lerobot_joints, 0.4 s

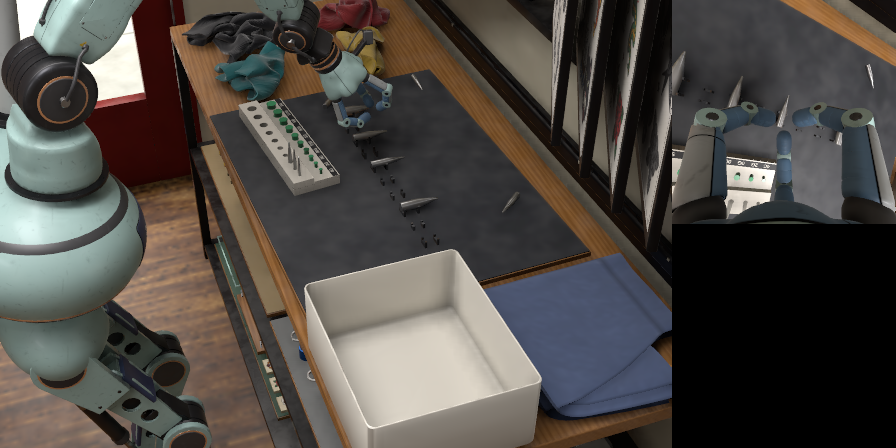R joints -13 33 116 47 -14 61, 552 90 134, 57 -3 -82, -13 -99 -5, 22, tips 0 -19 132, 16 10 133, -16 9 133. Torso joints 282. Base. Camera -45 -1430 1151, 25 74 -62, 94 -34 -3
{"j1.pos": -12.6, "j2.pos": 32.5, "j3.pos": 116.0, "j4.pos": 47.2, "j5.pos": -13.8, "j6.pos": 61.1, "grip.pos": 15, "thumb_x.pos": 0.0, "thumb_y.pos": -19.0, "thumb_z.pos": 132.3, "index_x.pos": 16.2, "index_y.pos": 9.5, "index_z.pos": 132.6, "middle_x.pos": -16.2, "middle_y.pos": 9.4, "middle_z.pos": 132.9, "t1.pos": 281.6, "forward.pos": 0.0, "left.pos": 0.0, "turn_left.pos": 0.0}

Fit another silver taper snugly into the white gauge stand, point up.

{"j1.pos": -5.2, "j2.pos": 45.8, "j3.pos": 91.0, "j4.pos": 36.8, "j5.pos": 7.3, "j6.pos": 62.9, "grip.pos": 16, "thumb_x.pos": 0.0, "thumb_y.pos": -18.4, "thumb_z.pos": 132.3, "index_x.pos": 16.2, "index_y.pos": 9.6, "index_z.pos": 132.5, "middle_x.pos": -16.7, "middle_y.pos": 9.3, "middle_z.pos": 132.8, "t1.pos": 281.5, "forward.pos": 0.0, "left.pos": 0.0, "turn_left.pos": 0.0}
